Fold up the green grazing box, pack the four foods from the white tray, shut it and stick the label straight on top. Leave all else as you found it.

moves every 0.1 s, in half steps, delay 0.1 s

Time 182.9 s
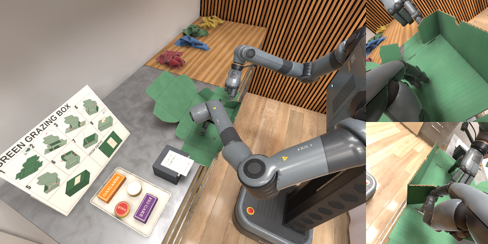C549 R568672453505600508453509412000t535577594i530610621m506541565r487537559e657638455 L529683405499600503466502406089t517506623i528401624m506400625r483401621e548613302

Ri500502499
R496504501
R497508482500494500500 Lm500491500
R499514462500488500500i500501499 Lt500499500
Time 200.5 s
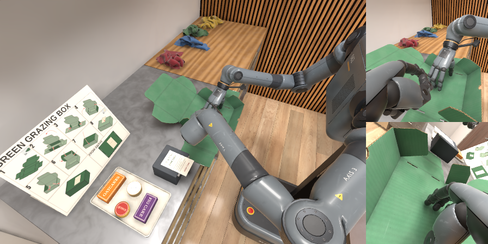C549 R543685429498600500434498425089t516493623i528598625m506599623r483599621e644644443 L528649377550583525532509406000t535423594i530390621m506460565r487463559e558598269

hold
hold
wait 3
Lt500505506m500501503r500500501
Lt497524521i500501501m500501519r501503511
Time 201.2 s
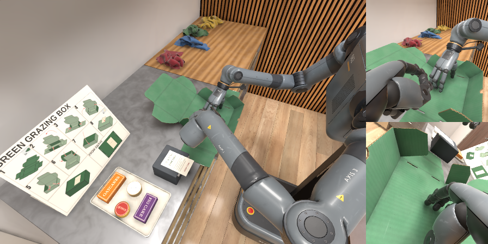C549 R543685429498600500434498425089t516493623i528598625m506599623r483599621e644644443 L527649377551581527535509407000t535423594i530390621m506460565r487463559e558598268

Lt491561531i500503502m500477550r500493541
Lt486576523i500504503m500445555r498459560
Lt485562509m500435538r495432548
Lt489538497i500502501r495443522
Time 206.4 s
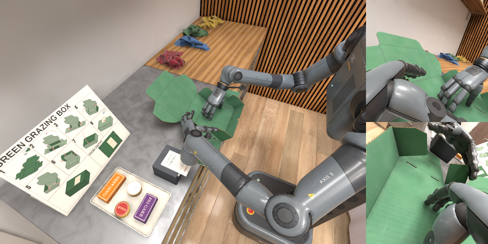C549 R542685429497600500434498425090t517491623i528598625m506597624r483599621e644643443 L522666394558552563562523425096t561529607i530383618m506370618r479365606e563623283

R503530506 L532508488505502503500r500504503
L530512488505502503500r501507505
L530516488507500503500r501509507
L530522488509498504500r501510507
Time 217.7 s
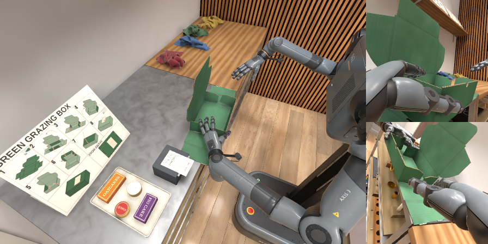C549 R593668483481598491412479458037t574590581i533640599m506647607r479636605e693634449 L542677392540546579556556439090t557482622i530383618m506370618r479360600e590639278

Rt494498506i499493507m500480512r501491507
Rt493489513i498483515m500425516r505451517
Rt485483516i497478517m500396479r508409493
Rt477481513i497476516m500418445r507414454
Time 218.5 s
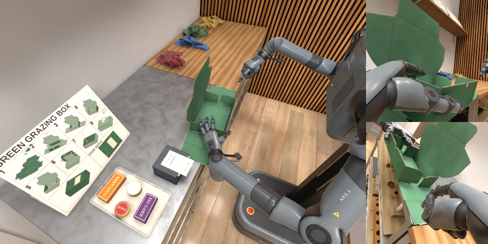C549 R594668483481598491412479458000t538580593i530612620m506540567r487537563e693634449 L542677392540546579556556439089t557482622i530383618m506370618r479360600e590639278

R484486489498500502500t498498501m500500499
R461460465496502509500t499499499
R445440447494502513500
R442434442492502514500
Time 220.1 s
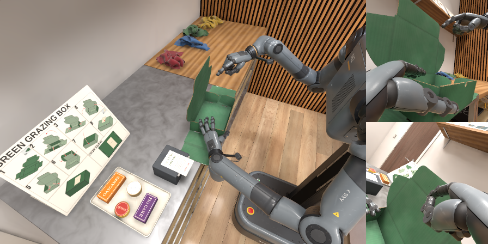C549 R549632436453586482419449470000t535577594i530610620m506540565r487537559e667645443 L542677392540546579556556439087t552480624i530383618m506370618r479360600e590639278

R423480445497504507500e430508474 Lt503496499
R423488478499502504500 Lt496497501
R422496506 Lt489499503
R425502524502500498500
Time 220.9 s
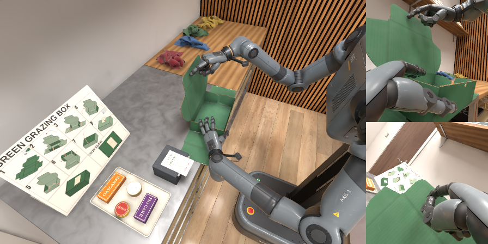C549 R518628430450585483420447473000t535577594i529610621m506540565r487537559e638641442 L543677392540546579557556439085t549478624i530383618m506370618r479360600e590639278

R444520525501500496500i500501500
R470512514
R513498495500502502500
R559484477499502504500e547532481
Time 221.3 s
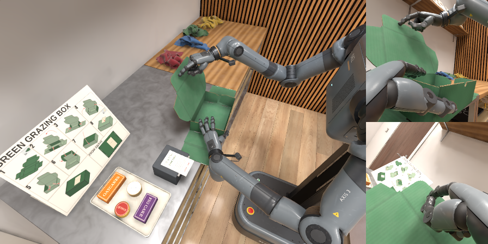C549 R507631434453586483418450472000t535577594i529609621m506540565r487537559e630637445 L542677392540546579557556439085t549478624i530383618m506370618r479360600e590639278

R589482473499502504500
R601490487497500505500
R603500507498502502500
R600508526500506498500
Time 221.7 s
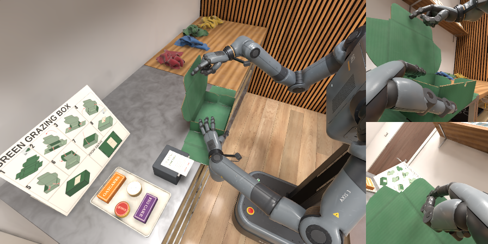C549 R524627430449584483420446473000t535577594i530610621m506540565r487537559e644644442 L542677392540546580557556439085t549478624i530383618m506370618r479360600e590639278

R590516548500510490500
R572524568500516480500e558498508
R560530582501522473500e541494511 Lt505499499
R555534587501524471500 Lt510499497
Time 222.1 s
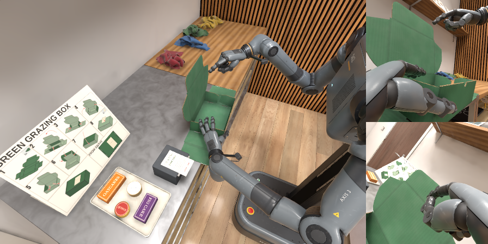C549 R544629439452587487415451480000t535577594i530610621m506540565r487537559e661646442 L543677392540546579557556439085t549478624i530383618m506370618r479360600e590639278

R555532587503524471500 Lt512498496
R555532587503524473500 Lt511498496
R553532586503526473500 Lt504499499
R548536585503526471500 Lt493500502
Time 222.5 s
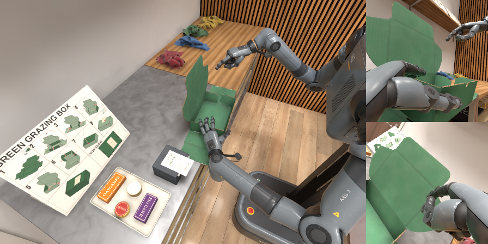C549 R557636458469595496405469495000t535577594i530610621m506540565r487537559e668644446 L542677392540546579556556439085t561477621i530383618m506370618r479359600e590639278

R530542574503526471500 Lt483500505
R503556560501526471500
R471568542499526472500
R446578528498526470500
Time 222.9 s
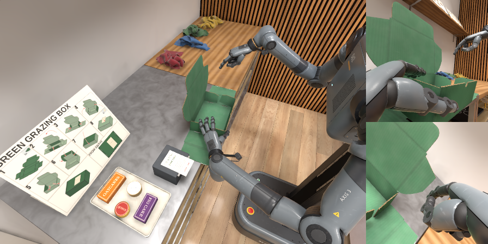C549 R565645474488599501402488514000t535577594i530610621m506540565r487537559e669641450 L543677392540546579557556439086t549479624i530383618m506370618r479359600e590639278

R432582519498524470500
R430584515499524472500
R443566513500520480500
R470534503502510489500
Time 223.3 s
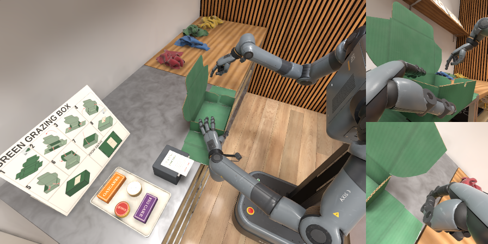C549 R554662479511599500406510532000t535577594i530610621m506540565r487537559e653639453 L542677392540546579557556439086t547479625i530383618m506370618r479359600e590639278

R490510500502502498500
hold
hold
R494544499
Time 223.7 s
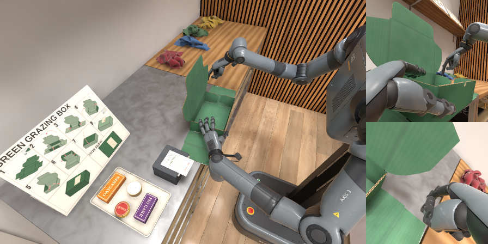C549 R551666480515599500408514536000t535577594i530610621m506540565r487537559e649639453 L543677392540546579557556439086t546478625i530383618m506370618r479359600e590639278

R493582497
R495588497
R500568498500500502500
R508546497
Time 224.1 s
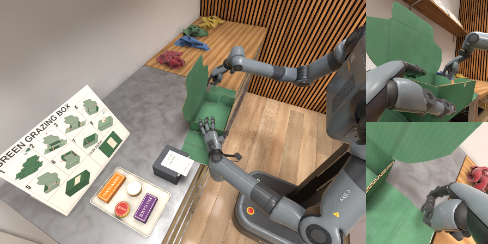C549 R550680479515599500408514536000t535577594i530610621m506540565r487537559e651641449 L542677392540546579557556439086t546478625i530383618m506370618r479359600e590639278

R515528493
R521512490
R526506489
R529506491
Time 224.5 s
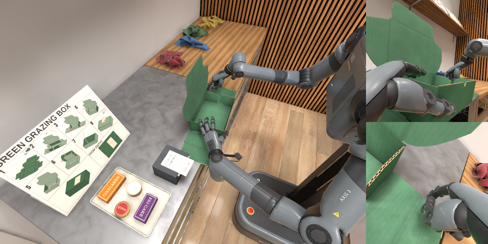C549 R554684478514599500408513536000t535577594i530612620m506540565r487537559e655642448 L542677392540546579557556439086t546478625i530383618m506370618r479359600e590639278

R529506491
R528506489
R526504489i500496502
R515504493i499495502
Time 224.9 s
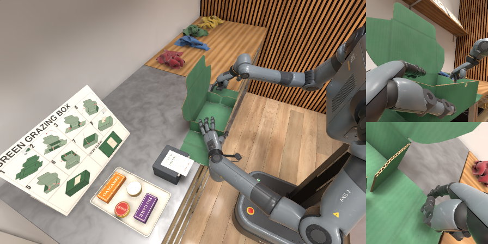C549 R560685475513599500408512536000t535577594i530614619m506540565r487537559e662644446 L542677392540546579556556439086t546479625i530383618m506370618r479359600e590639278

R504500499i499493502
R496470503500498498500i499492502
R499440504498496500500
R518442507500486510500i500499500
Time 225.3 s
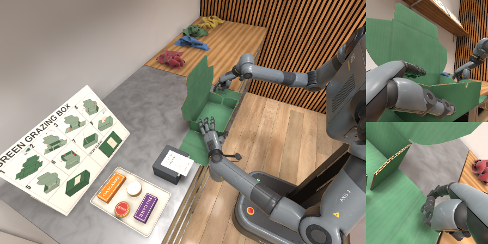C549 R562682475514599500408513536000t535577594i529609621m506540565r487537559e664644446 L542677392540546580557556440086t546479625i530383618m506370618r479359600e590639278

R542466508499476516500i500503500
R559486509498472521500e585494488
R560496507498472521500i500502500
R558502508500472520500
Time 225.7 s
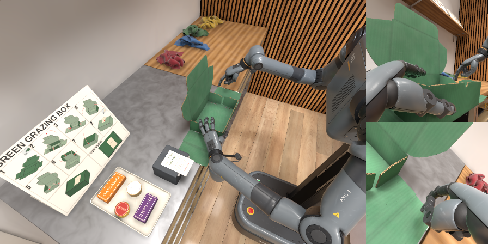C549 R570673476503600500402503522000t535577594i529610621m506540565r487537559e675642447 L542677392539546580557556440086t546479625i530383618m506370618r479359600e590639278

R558502508500472520500
R558502508498472521500
R558500508498472521500
R558500508498472521500
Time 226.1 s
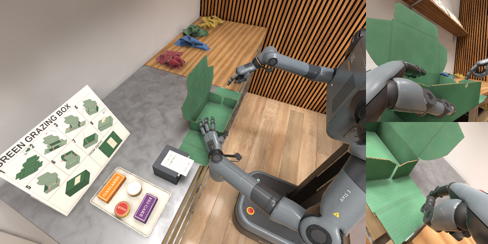C549 R583673477487599499401487501000t535577594i530610621m506540565r487537559e693637444 L542677392539546580557556440086t546479625i530383618m506370618r479359600e590639278

R558502508498472521500
R558502508498472521500
R554502508497474519500
R532502506498484513500
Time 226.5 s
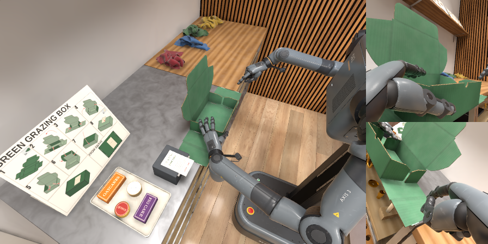C549 R595672478471596494406471481000t535577594i530610621m506540565r487537559e706630442 L542677392539546580557556440086t546479625i530383618m506370618r479359600e590639278

R509502502
hold
hold
R516526501494500513500
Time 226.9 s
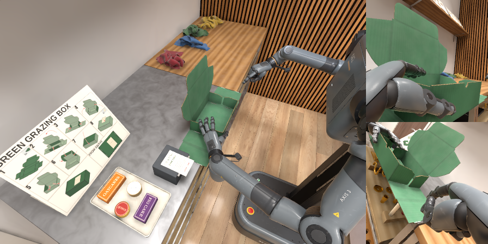C549 R600672479466594491410465475000t535577594i530610621m506540565r487537559e709629441 L542677392539546580557556440086t546479625i530383618m506370618r479359600e590639278

R534550498489500528500
R538572495488502535500
R529586493490504534500
R519600492491504530500
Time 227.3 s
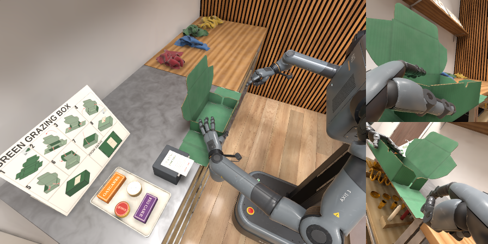C549 R605680478451586486417449478000t535577594i530610621m506540565r487537559e708633432 L542677392539546580557556440086t546479625i530383618m506370618r479359600e590639278

R509604492494504523500
R499602496496502513500
R489594498499502504500
R460564501
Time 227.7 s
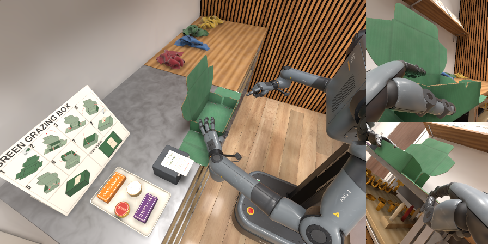C549 R608701476435575484427434483000t535577594i530610621m506540565r487537559e698642426 L542677392539546580557556440086t546479625i530383618m506370618r479359600e590639278

R434530504
R432492506
R450468505
R472446505502496498500
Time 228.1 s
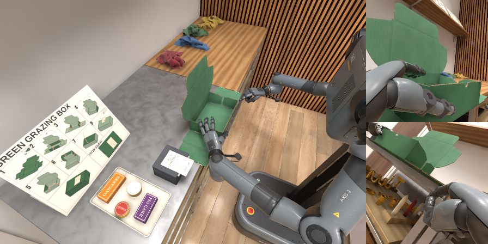C549 R597708476435574484427433484000t535577594i530610621m506540565r487537559e688645429 L542677392539546580557556440086t546479625i530383618m506370618r479359600e590639278

R489436504501490496500
R493430505501486492500
R491430506502482489500i500501499
R486430501502480491500
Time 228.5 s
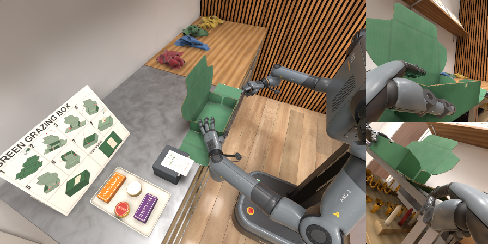C549 R594695477439577481426436478000t535577594i529609621m506540565r487537559e692643432 L542677392539546580557556440086t546479625i530383618m506370618r478359600e590639278

R482432493502478491500e514478542
R477434486504478489500
R472436481506478489500
R467440478506476489500i500502499
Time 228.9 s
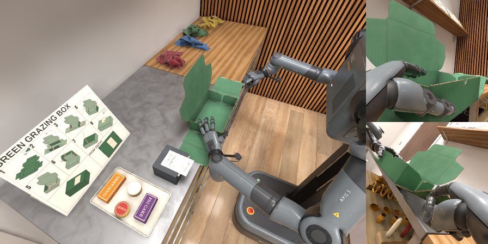C549 R591680475448582475426442465000t535577594i529609621m506540565r487537559e695638440 L542677392539546580557556440086t546479625i530383618m506370618r478358599e590639278

R461446477506474487500
R454450474508472486500
R450456473508472488500
R449462469508470488500
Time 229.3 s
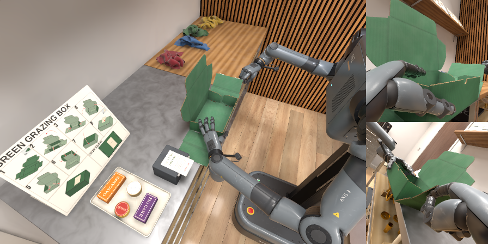C549 R583667469463588470431453446000t535577594i529609621m506540565r487537559e688634454 L542677392539546580557556440086t546478625i530383618m506370618r478358599e590639278

R449468467510466488500
R448474463510466490500
R448480461511466492500
R446490461507466495500i500502500
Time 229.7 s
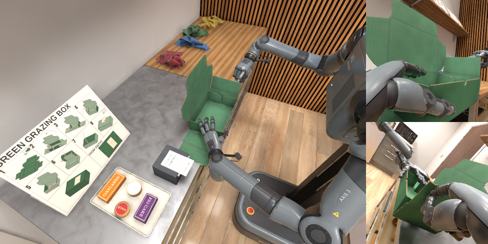C549 R575661462476592469441461429000t535577594i529609621m506540565r487537559e678631461 L542677392540546579557556439086t546478625i530383618m506370618r478358599e590639278

R446496463504466497500
R463500476502480498500i500502500
hold
R498502500500500500500i500503499
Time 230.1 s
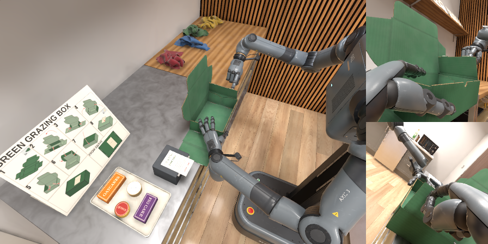C549 R566660455486594469457466416000t535577594i529609621m506540565r487537559e663629466 L542677392540546579557556439086t546478625i530383618m506370618r478358599e590639278

Ri500504498
hold
Ri500500499
R496502499t500494508i500499501m500499504r500500501
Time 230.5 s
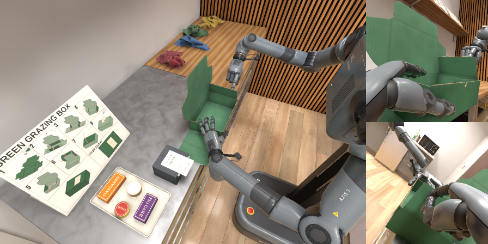C549 R566660455485594469458466416000t535577594i530611620m506540565r487537559e663629466 L542677392540546579557556439086t546478625i530383618m506370618r478358599e590639278

Rt497470525i500498502m500501523r501497514
Rt491442531i499495503m500527551r500509544
Rt487430522i500497502m500560554r497547560
Rt486444507r495565547
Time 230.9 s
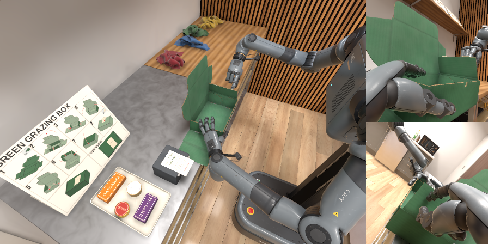C549 R566660455485594469458465416007t533551617i529608622m506541590r488534576e663630466 L542677392540546579557556439086t546478625i530383618m506370618r478358599e590639278

Rt489461496m500538509r495560518
Rt494479495m500520499
Rt497489497m500511499r499514497
hold
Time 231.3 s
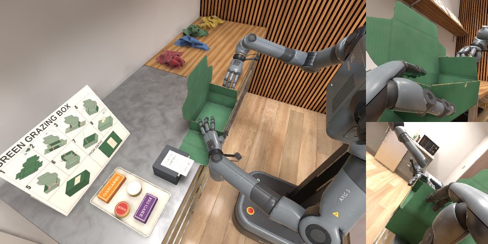C549 R566660455485594469458465416095t518491623i529606624m506600625r483602622e663630466 L542677392540546579557556439086t546478625i530383618m506370618r478358599e590639278

hold
R482502489500498500500t500502501i500498501m500497500r500497500
R469502477500496500500t500504501i500496501m500495500r500495500
R466508470t500505502i500496501m500495500r500495500
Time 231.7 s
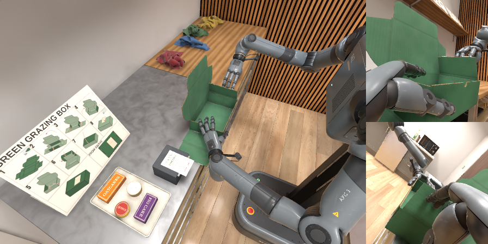C549 R565660454485594468458465416096t517487622i529605624m506605625r482606621e662630465 L543677392540546579557556439086t546478625i530383618m506370618r478358599e590639278

R472520469t499507501i499495500m500495500r500495500
R476526470504500497500i500496500m500495500r500495500
R479528473507500495500t500505500i500496500m500495500r500495500
R480528477509500494500t500504500i500496500m500495500r500495500
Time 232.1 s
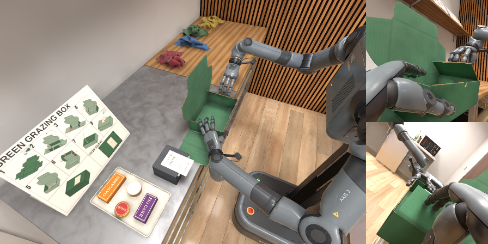C549 R560662448486594469459466415085t517495624i528598625m506597624r483599621e658631464 L542677392540546579557556439086t546478625i530383618m506370618r478358599e590639278

R483528483509500496500t500505500i500496500m500495500r500495500
R486524488509500496500t500505500i500496500m500495501r500495500
R486520492509502494500t500504500i500496500m500495501r500495500
R487514494t500504500i500496500m500495501r500495500
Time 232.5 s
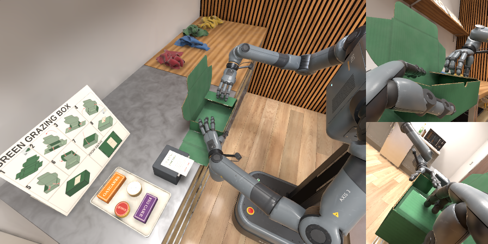C549 R557667444489596475459472413074t517501624i528593625m506591624r483593621e655632463 L542677392540546579557556439086t546478625i530383618m506370618r478358599e590639278

R488510492t500504500i500496500m500495500r500495500
R488508492502500500500t500504500i500496500m500495500r500495500
R486506492t500504500i500496500m500495500r500495500
R488504492t500504500i500496500m500495500r500495500
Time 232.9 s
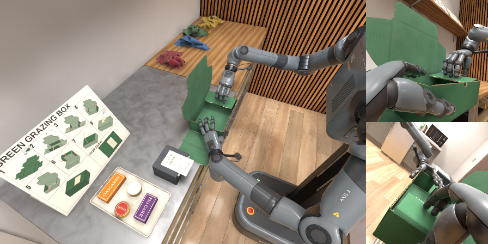C549 R555669442490597477458475413064t517505624i527588625m506585624r484587621e653632462 L542677392540546579557556439086t546478625i530383618m506370618r478358599e590639278

R491506494t500504500i500496500m500495500r500495500
R494508499498500500500t500504500i500496500m500495501r500495500
R495508505496500501500t500504500i500496500m500496501r500495500
R498508509496500501500t500504500i500496500m500495501r500495500
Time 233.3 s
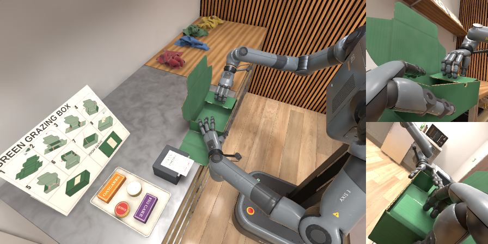C549 R554669441489597477458475413054t517510624i527583625m506579624r484581621e652632462 L542677392540546579557556439086t546478625i530383618m506370618r478358599e590639278

R500508510t500499500i500495500m500494500r500495500
R500510510i500495500r500495500
R500512510504500497500i499495500m500498499r500495500
R499516508507500495500i499494500m500499499r500495500
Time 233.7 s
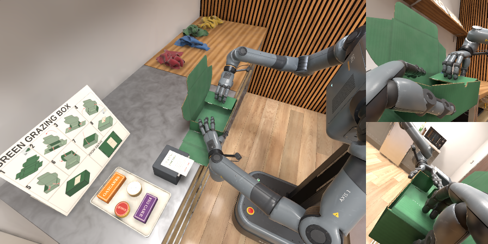C549 R554670442489596475458473413050t517511624i526578625m506578626r485575621e653633462 L542677392540546579557556439086t546478625i530383618m506370618r478358599e590639278

R499522508511500494500i500498500r500495500
R499524508515500491500t500508499i500496499m500496499r500499500
R499524506517500491500r500499500
R499524506517500491500t500508499i500496499m500496499r500499500
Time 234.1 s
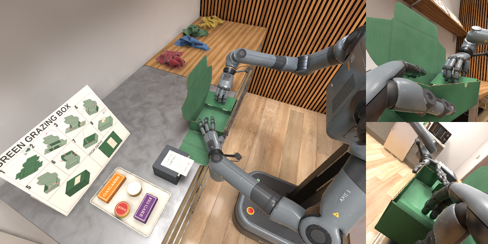C549 R555673443492598482458480412047t517511624i526574625m506577625r485571621e652632462 L542677392540546579557556439086t546478625i530383618m506370618r478358599e590639278

R499522506515500493500t500505500i500496500m500497500r500499500
R499518506513502494500t500504500i500496500m500497500
R501516506513500494500t500503500i500496500m500497500r500499500
R501512506511500494500t500504500i500495500m500497500
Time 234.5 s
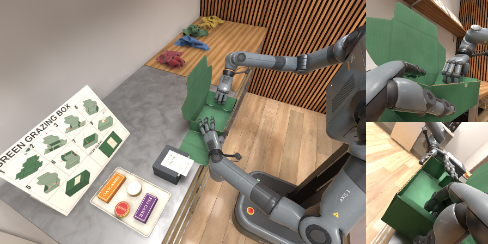C549 R555677444497600493457492410035t517520623i526571624m506573624r485570621e651631463 L542677392540546579557556439086t546478625i530383618m506370618r478358599e590639278

R499510508509500494500m500497500
R499506508t500504500i500495500m500497500r500499500
R501504508t500505499i500494499m500496500
R501504508t500506499i499493499m500496500r500499500
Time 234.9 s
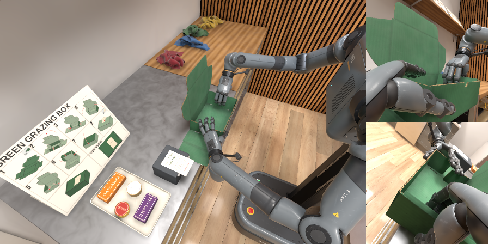C549 R556678445501600499457499410028t517524623i525568625m506569624r485569621e650631463 L542677392540546580557556439086t546478625i530383618m506370618r478358599e590639278

Rt500507499i499493499m500495500r500499500
R499502506t500506499i499493498m500496499r500499500
Rt500506499i499492498m500495499r500499500
Rt501506499i499492498m500495499r500498500
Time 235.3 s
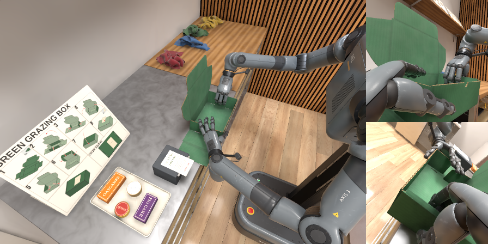C549 R556679446501600499457499410017t517531622i525564624m506565624r486568621e651630464 L542677392540546580557556439086t546478625i530383618m506370618r478358599e590639278

Rt501506499i499491498m500495499
Rt501506499i499490498m500495499r500498500
Rt500507498i499490497m500494498r500498500
Rt500508498i499489497m500494498
